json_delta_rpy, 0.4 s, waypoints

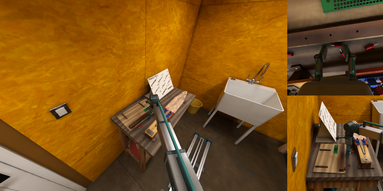R 565 577 24, 0 0 -100, 98 -19 0, 48. Base. Camera 20 226 788, 60 51 -62, 65 -76 0

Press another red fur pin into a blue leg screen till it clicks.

{"arm": {"position": {"x": 0.0, "y": 0.0, "z": -7.7}, "rotation": {"roll": 0.0, "pitch": 0.0, "yaw": 0.1}}}
